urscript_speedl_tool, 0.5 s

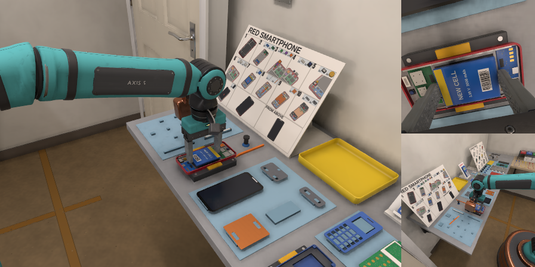R 7 555 709, 0 100 0, -87 0 -50, 78. Camera 594, 0 57 82, 100 0 0

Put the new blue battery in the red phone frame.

speedl(in_tool([0.000, 0.001, 0.007, 0.00, 0.00, 0.00]), a=5)
rq_move(83)
